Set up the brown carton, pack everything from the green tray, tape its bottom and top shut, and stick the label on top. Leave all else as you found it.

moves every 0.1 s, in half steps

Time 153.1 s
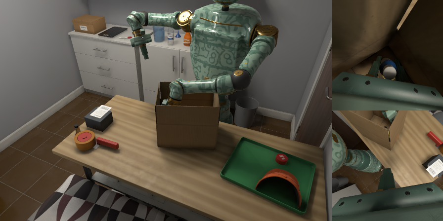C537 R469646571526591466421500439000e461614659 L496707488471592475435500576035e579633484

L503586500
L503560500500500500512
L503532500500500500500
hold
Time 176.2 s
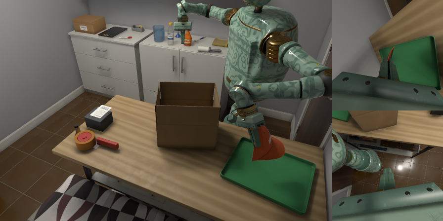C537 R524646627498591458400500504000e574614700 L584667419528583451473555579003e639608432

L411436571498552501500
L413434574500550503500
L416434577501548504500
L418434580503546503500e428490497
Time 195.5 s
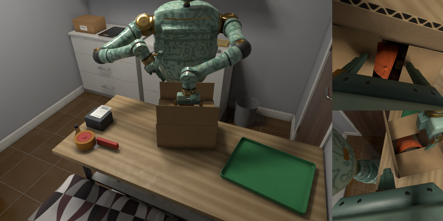C537 R496664540554584496493499400000e403640574 L524690490499599483400500507110e588615526

R576498463502500499500e571538423
R545504447
R520512439
R505522437
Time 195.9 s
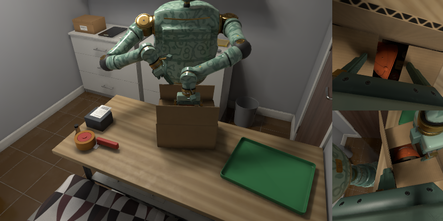C537 R505666529554584496493500400000e415646562 L524690490499598483400500507110e588615526

R500534438
R498546442
R496554449
R496558457
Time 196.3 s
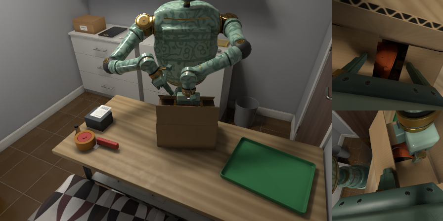C537 R504675517555584496493500400000e419650561 L524690490499598483400500507110e588615526

R498560466e522534511
R498556476
R497548484
R498544488
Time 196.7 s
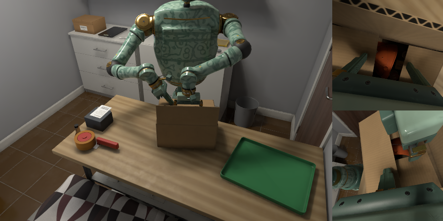C537 R504685513555584496493500400000e423655562 L524690490499599483400500507110e588615526

R500540490
R499526493
hold
hold
hold
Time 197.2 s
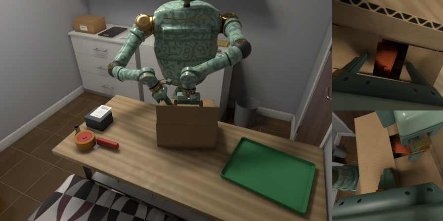C537 R504689512555584496493500400000e424657563 L524690490499598483400500507110e588615526

L500484503
L501460504
R499506498 L501426504500502500500
R497508500 L504400502498508501483
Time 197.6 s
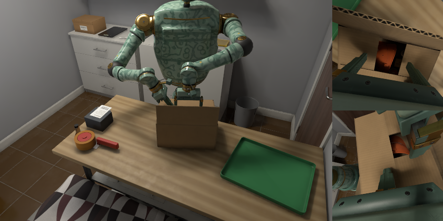C537 R504689512555584496493500400000e424657563 L524682491499598483400500507110e590610526

L512404498494522502500
R497510500 L519420492490538503463
L524438485487554506500
L527452483484566508476
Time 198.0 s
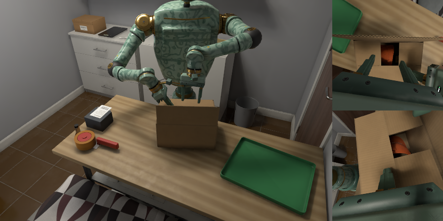C537 R504689512555583496493500400000e424658563 L528664490490597477406498533068e600602527

L529458481482572510500
L529458481482574510476
L527460480481574508500
L525464477479574509489
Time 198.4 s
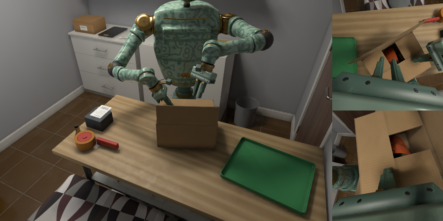C537 R504689512555583496493500400000e424657564 L534655486470592474437501577019e615607531

L518476465479574509500
L509492448481572508494
L496508433481570508500
L491526430481566508500
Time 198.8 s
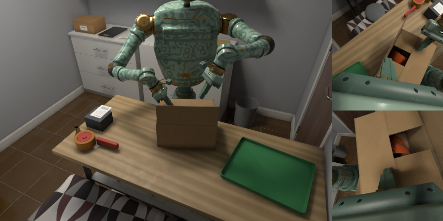C537 R504689512555584496493500400000e424657564 L537653475452586483485511598000e616615532

L493558464485546504500
L498580504491524502500
L501560538496510501500
L503526560
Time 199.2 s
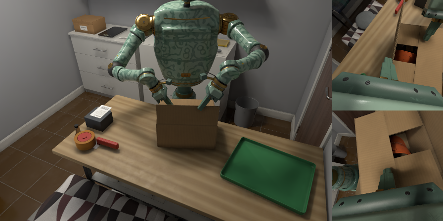C537 R504689512555583496493500400000e424657564 L536665474446583489507517598000e614625533

L505518569
L505526569
L501536564
L499544558
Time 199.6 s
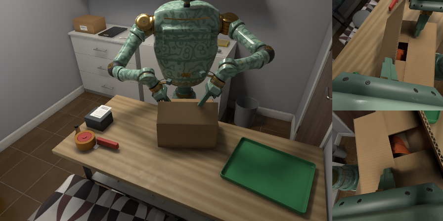C537 R504689512555583497493500400000e424657563 L538670487446584488507519598000e624629538

L498554551
L499560545506502501500
L498572535
R502510496 L497570518504502499500
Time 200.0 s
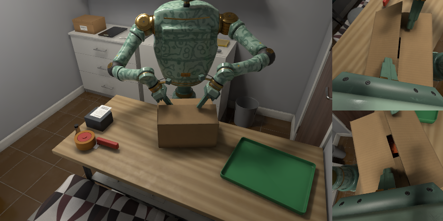C537 R503689512555584495492499400000e423658564 L538680496446583489507518598000e627634542

L498548501
L498542501
L499526498
hold
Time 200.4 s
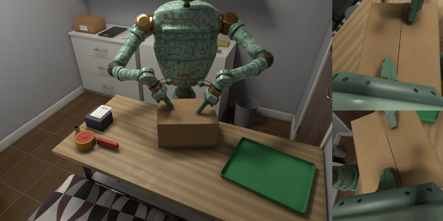C537 R504689512555584496493500400000e424657564 L538688496446583489507518598000e626638543

hold
L499506496514484504500
L498506494529470510514
L497504500539470512500
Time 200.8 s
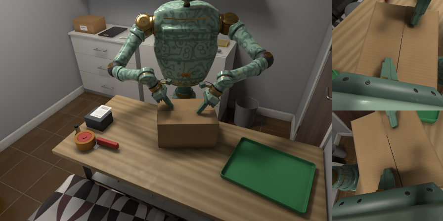C537 R504689512555584496493500400000e424657563 L538688496444582491496508600000e626638543

L495504507541472512538
L491502518527472514500
L492504519510470515527e525508521
L489504530501470514500
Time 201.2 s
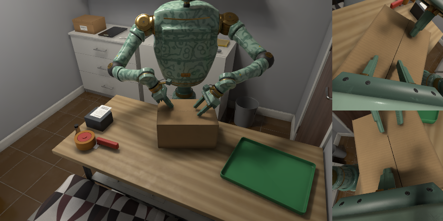C537 R504689511555584496493500400000e424657563 L536686499436576494477488597064e629639545

L491506523499468514524
L482504528497470515500
L484506518493470514500
L484506518489476515500
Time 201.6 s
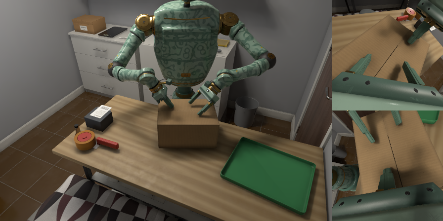C537 R504689511555583496493500400000e424658563 L533686503432568474457491590088e634644552

L489508506483482511500
L494508502485490507500
L496506501488496502500
L498506501494498499500
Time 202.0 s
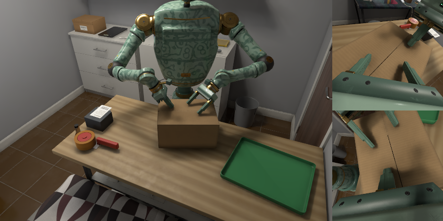C537 R504689511555583496493500400000e424658563 L532687504431560460450500586088e634650558

hold
hold
hold
R490490500 L499506498
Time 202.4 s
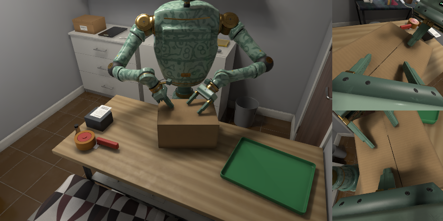C537 R504689511555583496493500400000e424658563 L532687504431560459449501586088e634651559

R479474499501500504515 L499508498
R450464490502502512500 L500510500
R420470478505506522535 L500512500
R394488469508508532500 L500512500
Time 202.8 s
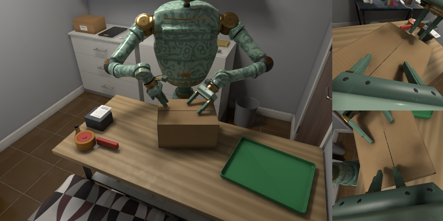C537 R494683509547588496491501400038e419650561 L532687504431559459450500586088e634651559

R380502462509510539522e476452486
R374508461510510544500e484458484
R373510462511510545506
R370508465511512548500
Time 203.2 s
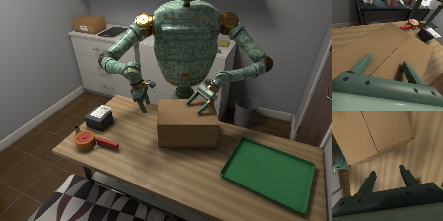C537 R467684501519598501483504402066e414640558 L532688504431559459450501586088e634651559

R370504468512512552500
R366502470513514557500
R366500470513514559500
R372498474513514559500
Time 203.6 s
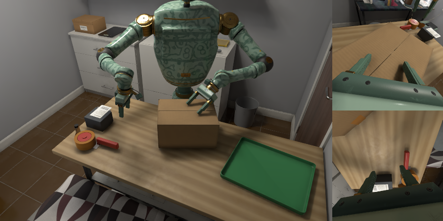C537 R439684495480597511471504404066e415632553 L532688504431559459449501586088e634651559

R383498477512512555500
R411498483507508543500
R444498489504506527500
R475498495501502514500
